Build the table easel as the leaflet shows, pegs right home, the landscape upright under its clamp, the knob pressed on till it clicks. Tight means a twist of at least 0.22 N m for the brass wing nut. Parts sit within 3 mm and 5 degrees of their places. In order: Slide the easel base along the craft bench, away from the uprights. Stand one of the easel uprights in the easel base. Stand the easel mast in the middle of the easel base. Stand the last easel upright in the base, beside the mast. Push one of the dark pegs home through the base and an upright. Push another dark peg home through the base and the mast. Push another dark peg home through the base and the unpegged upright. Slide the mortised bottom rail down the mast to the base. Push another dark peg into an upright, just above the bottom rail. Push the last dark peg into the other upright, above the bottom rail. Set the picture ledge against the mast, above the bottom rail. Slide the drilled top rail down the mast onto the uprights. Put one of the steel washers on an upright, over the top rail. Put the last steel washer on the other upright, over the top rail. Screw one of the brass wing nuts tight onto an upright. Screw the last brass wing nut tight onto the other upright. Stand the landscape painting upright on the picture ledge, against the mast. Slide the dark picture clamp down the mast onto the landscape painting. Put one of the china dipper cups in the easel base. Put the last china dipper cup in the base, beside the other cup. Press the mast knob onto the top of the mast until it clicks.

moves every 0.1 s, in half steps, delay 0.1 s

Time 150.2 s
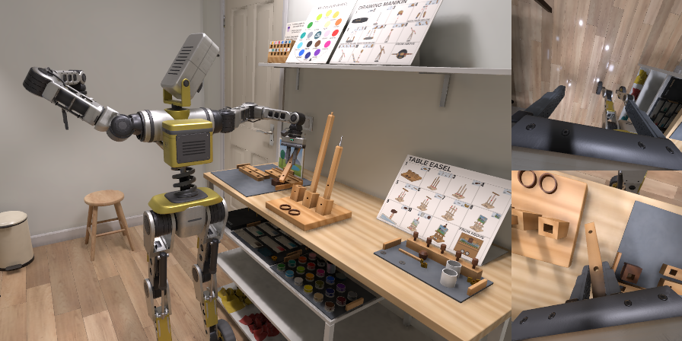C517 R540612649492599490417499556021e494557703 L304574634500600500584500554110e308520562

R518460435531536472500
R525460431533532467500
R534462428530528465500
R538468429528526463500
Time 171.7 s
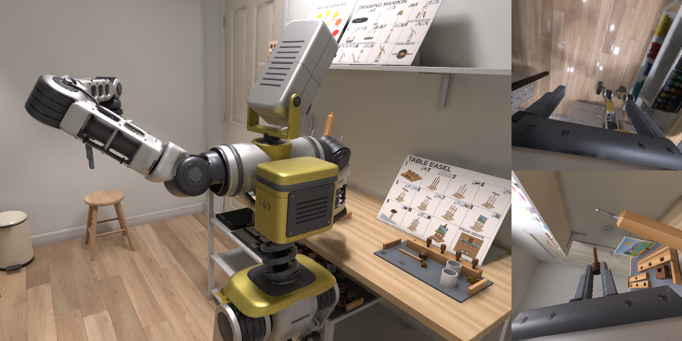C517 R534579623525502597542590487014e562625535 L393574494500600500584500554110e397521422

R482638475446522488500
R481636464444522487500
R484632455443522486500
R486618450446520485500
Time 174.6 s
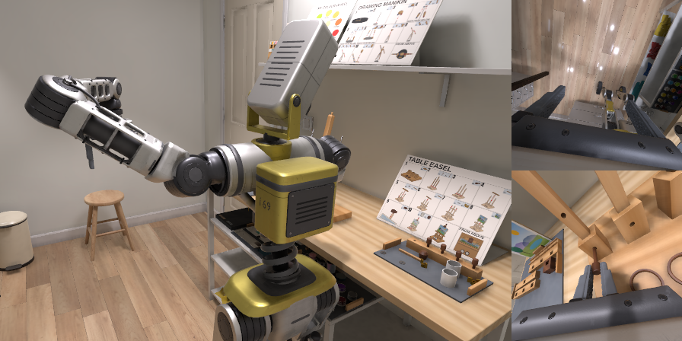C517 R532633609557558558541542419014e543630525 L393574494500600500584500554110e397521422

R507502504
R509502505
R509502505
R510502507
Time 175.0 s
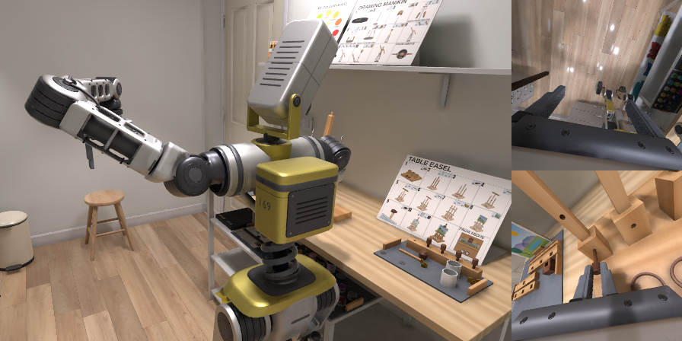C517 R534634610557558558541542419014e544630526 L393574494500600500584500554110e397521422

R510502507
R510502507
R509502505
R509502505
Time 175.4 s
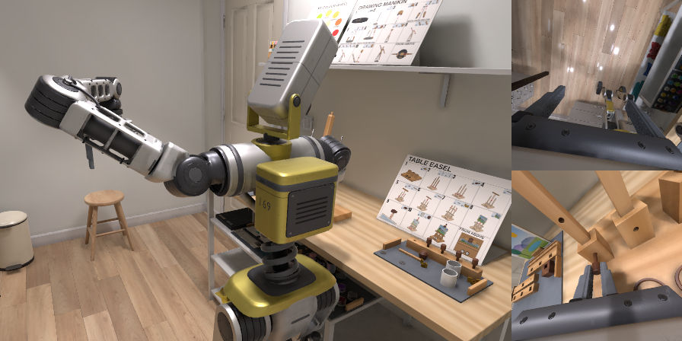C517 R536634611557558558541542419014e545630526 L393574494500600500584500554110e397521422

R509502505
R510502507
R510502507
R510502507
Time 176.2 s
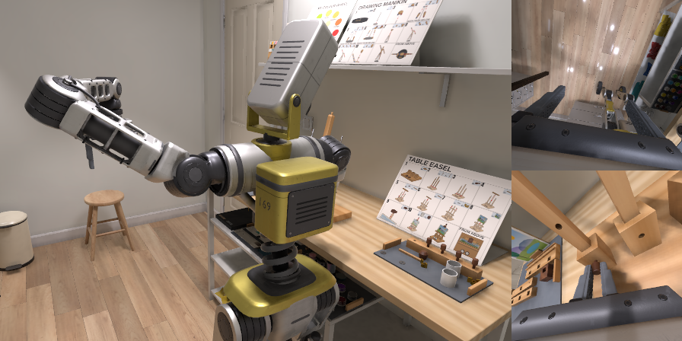C517 R540635613556559558541542419014e547630527 L393574494500600500584500554110e397521422

R510502507
R509500505
R507500504
hold
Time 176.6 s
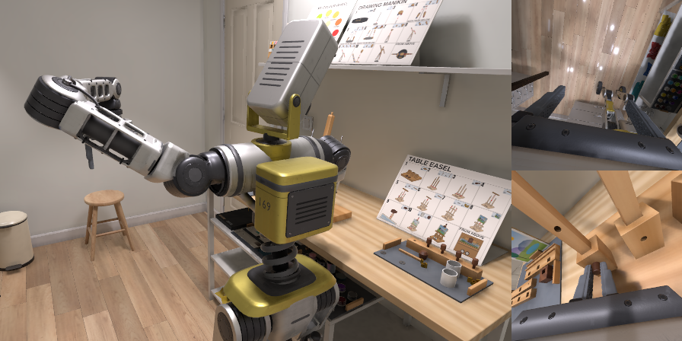C517 R541635614556559558541541419014e548630527 L393574494500600500584500554110e397521422

hold
R501500501500500500500
hold
hold
hold
R500500500
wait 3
R500500500500500500510
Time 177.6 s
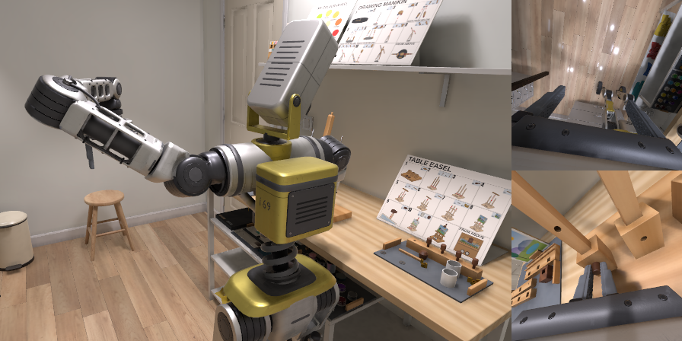C517 R541635614556559558541541419014e548630527 L393574494500600500584500554110e397521422

hold
hold
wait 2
R493496496
R483486489501502499500
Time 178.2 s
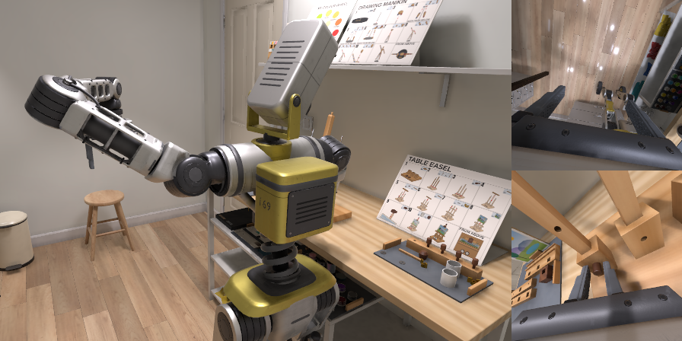C517 R541635614556559558541541419024e548630527 L393574494500600500584500554110e397521422

R479462475510510498500
R486434462520522499503e458500489
R512414451533536500500e436504472
R544406443544550500500e429504456
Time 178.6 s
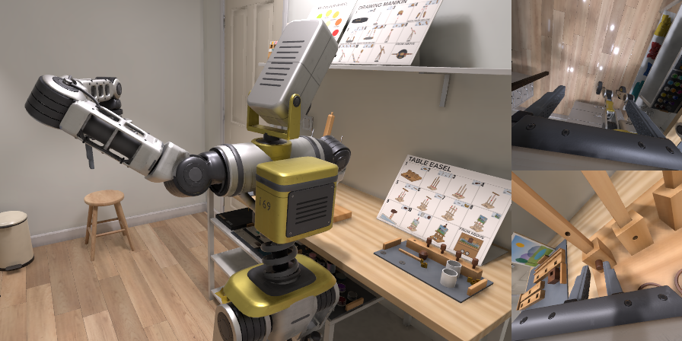C517 R538625608563552557532550419027e539630524 L393574494500600500584500554110e397521422

R569410433551556498500e431502451
R583416427552558496500e454500461
R590426422552560496500e488502481
R591434421554560498500e494500489
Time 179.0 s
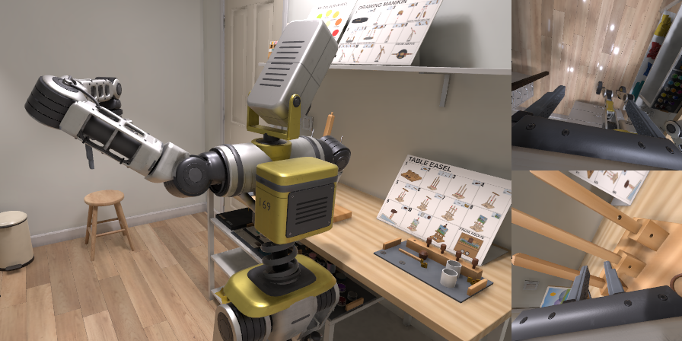C517 R553606593585533542501578437027e529631516 L393574494500600500584500554110e397521422

R594444418554560498500e504502496
R594454415554558498500e501502499
R592462414554558498500e503502503
R591470413552558499500e500496508
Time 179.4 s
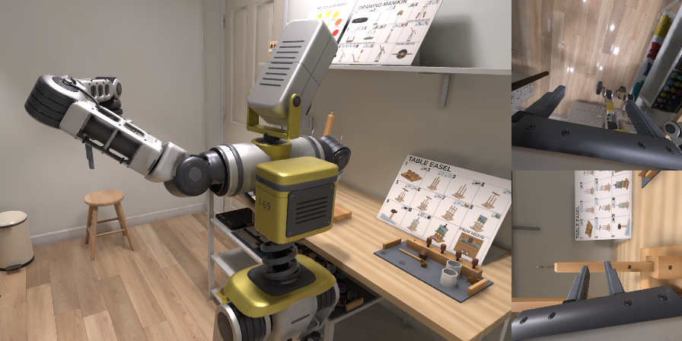C517 R573594575597521512482596477027e529631515 L393574494500600500584500554110e397521422

R590478414552560499500e505496515
R587488414554560498500e502494521
R585496416554558498500e504494528
R583504416554558498500e502488537
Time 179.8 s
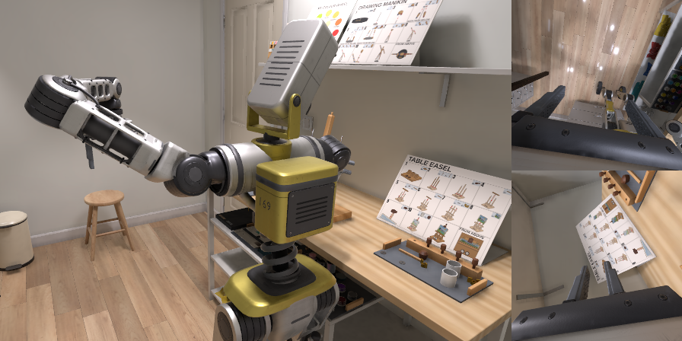C517 R592590556595523478483595524027e530630520 L393574494500600500584500554110e397521422

R581512420554558498500e513486545
R579520423554556498500e515480555
R576528426555556499500e529480560
R575534430555556499500e534472566
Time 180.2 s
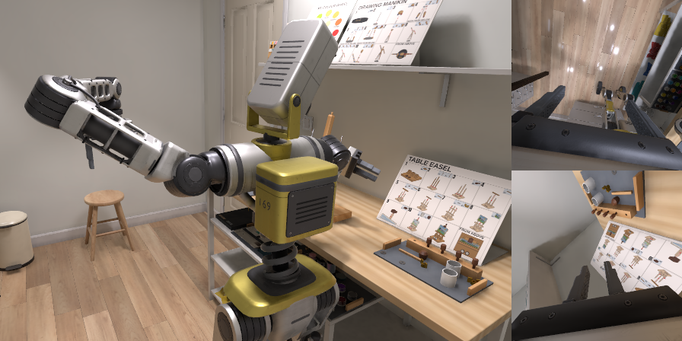C517 R610594538579537451503577563027e533626531 L393574494500600500584500554110e397521422

R574540435554558498500e541466568
R571548440554558498500
R570556447554556498500
R569562452555556499500
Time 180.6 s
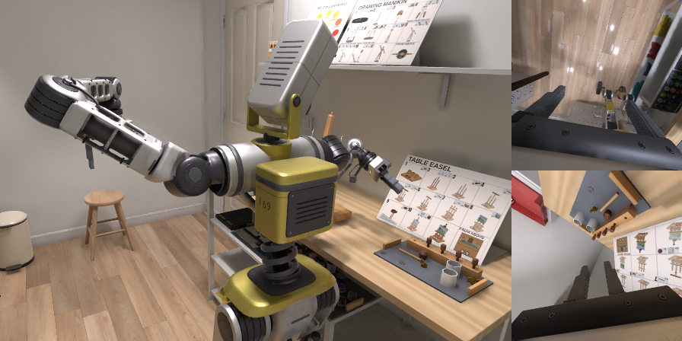C517 R625603524556558440537547580027e545619544 L393574494500600500584500554110e397521422

R566568457555556499500
R562572465555556496500
R556574475552552496500
R547572484548548498500
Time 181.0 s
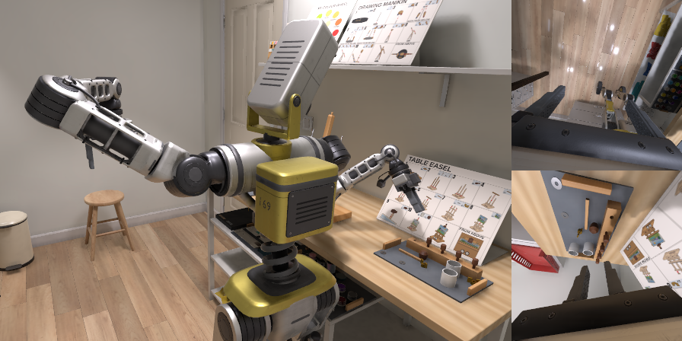C517 R639618515532580450570515570027e562611552 L393574494500600500584500554110e397521422

R535562491537536498500
R522552496523522499500
R513534498511510497500
R504512498504504498500
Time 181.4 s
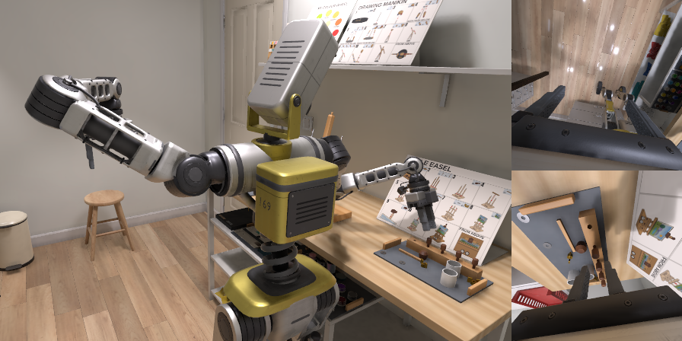C517 R645631513522590463585501553027e568607553 L393574494500600500584500554110e397521422

hold
R501500501
hold
R500500500
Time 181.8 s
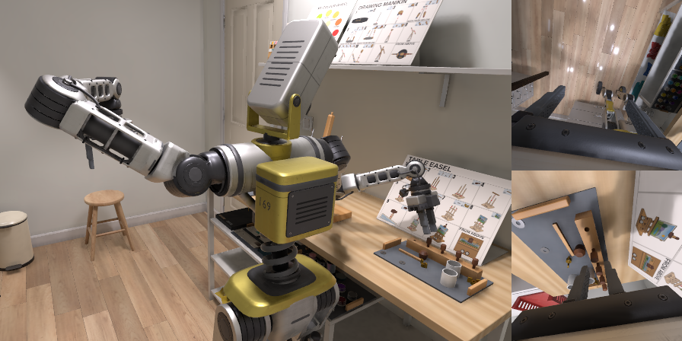C517 R645632513522590463585500552027e568607553 L393574494500600500584500554110e397521422

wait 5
R501500499
hold
hold
R498504496
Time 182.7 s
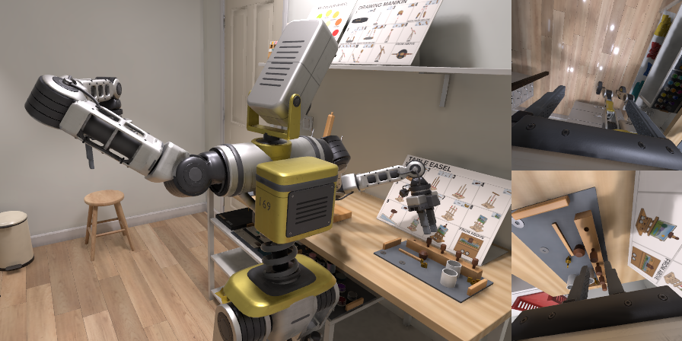C517 R645632513523590463585500552027e568607553 L393574494500600500584500554110e397521422

R498508493499498499500
R497514494
R499520499
R500524500
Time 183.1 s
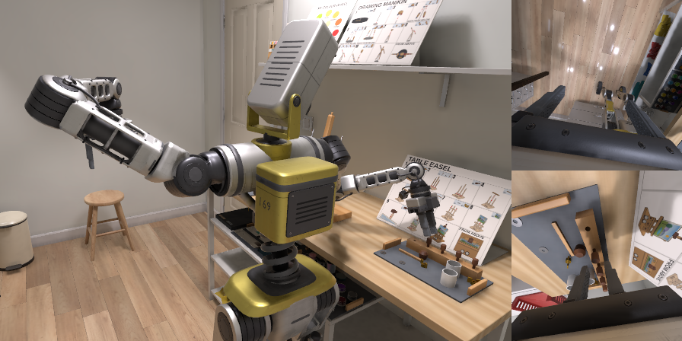C517 R645634512523590463585500553027e567608553 L393574494500600500584500554110e397521422

R500526500e494512492
R500520500
R500512500
hold
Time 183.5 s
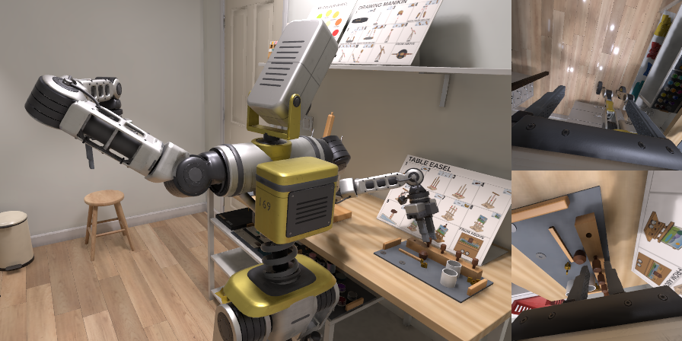C517 R645639512523590463585500553027e566610552 L393574494500600500584500554110e397521422

R500502500
R500500500500500500473
hold
hold
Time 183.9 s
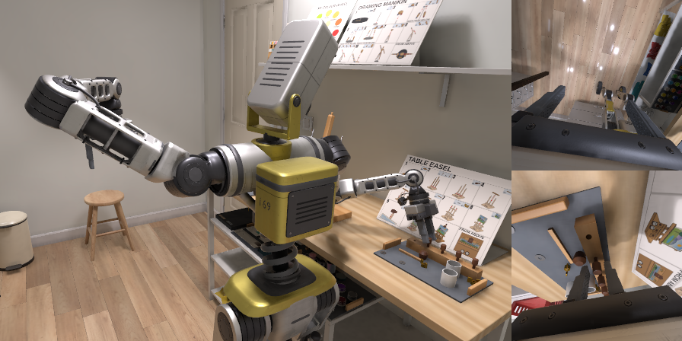C517 R645639512524590463585500553015e566610552 L393574494500600500584500554110e397521422

hold
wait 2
R500490500
R500478500
R500470500
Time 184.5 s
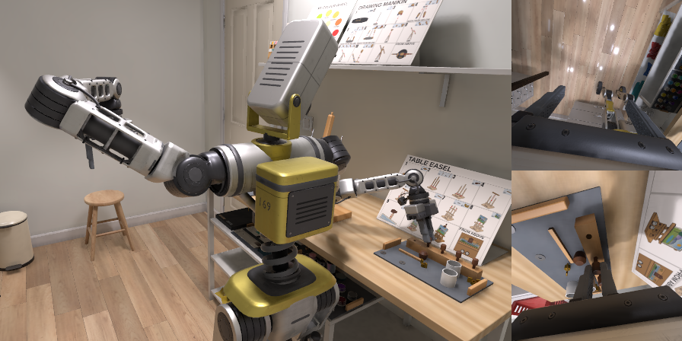C517 R645638512523590463585500553014e566609552 L393574494500600500584500554110e397521422

R500466500
R500468500
R500470500
R500470497
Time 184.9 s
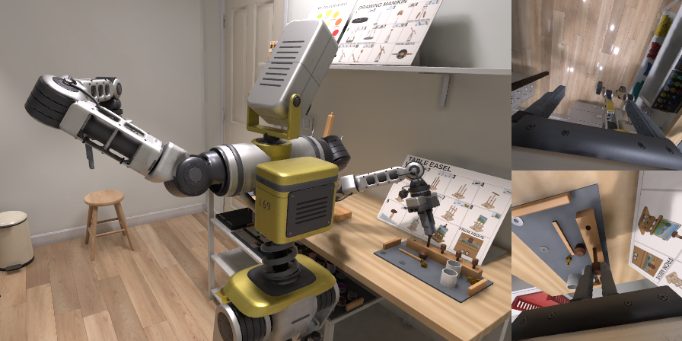C517 R645631512523590463585500553014e568607553 L393574494500600500584500554110e397521422

R498466490504504501500
R484462467520516505500
R473458440533528508500e567432518
R468466425539534508500e584406518
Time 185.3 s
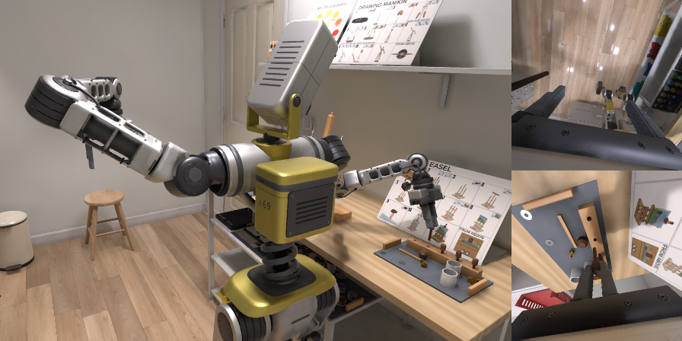C517 R643623507519594471589497546014e577599556 L393574494500600500584500554110e397521422

R465478419540534507500e592404500
R465488419540534504500e599412474
R470492421540534501500e601408457
R471496425540534501500e602410433
